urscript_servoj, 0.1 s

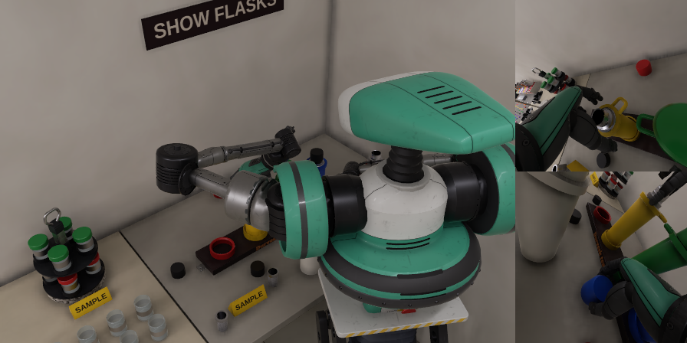R joints 68 24 -99 88 80 -36 -20, 407 69 35, 1 0 -100, 15 99 0, 50, tips 16 15 124, 24 79 125, 7 80 125, -10 41 64, -21 40 58. L joints 91 55 -103 121 56 -105 133, 419 252 192, 1 1 -100, -40 -92 -1, 86, tips 15 4 124, 24 -97 126, 6 -97 125, -10 -41 66, -21 -39 59. Torso joints 384. Base. Camera -723 358 1116, 80 -8 -60, -13 -99 -3
servoj([1.1834, 0.4219, -1.7299, 1.5368, 1.4025, -0.6199, -0.3477]) # right
rq_move(123) # right
set_thumb([0.016, 0.015, 0.124]) # right
set_index([0.024, 0.079, 0.125]) # right
set_middle([0.007, 0.080, 0.125]) # right
set_ring([-0.010, 0.041, 0.064]) # right
set_little([-0.021, 0.040, 0.058]) # right
servoj([1.5951, 0.9547, -1.8040, 2.1055, 0.9747, -1.8275, 2.3128]) # left
rq_move(26) # left
set_thumb([0.015, 0.004, 0.124]) # left
set_index([0.024, -0.097, 0.126]) # left
set_middle([0.006, -0.097, 0.125]) # left
set_ring([-0.010, -0.041, 0.066]) # left
set_little([-0.021, -0.039, 0.059]) # left
set_torso([0.384])
set_base([0.000, 0.000, 0.0000])

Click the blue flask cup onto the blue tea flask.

servoj([1.2121, 0.4277, -1.7434, 1.5574, 1.4122, -0.6204, -0.3293]) # right
rq_move(165) # right
set_thumb([0.018, 0.048, 0.116]) # right
set_index([0.022, 0.061, 0.122]) # right
set_middle([0.005, 0.062, 0.121]) # right
set_ring([-0.010, 0.041, 0.061]) # right
set_little([-0.021, 0.039, 0.056]) # right
servoj([1.6399, 0.9818, -1.7664, 2.1282, 1.0197, -1.8670, 2.2745]) # left
rq_move(27) # left
set_thumb([0.015, 0.003, 0.124]) # left
set_index([0.024, -0.098, 0.126]) # left
set_little([-0.021, -0.039, 0.060]) # left
set_base([0.000, 0.000, 0.0003])
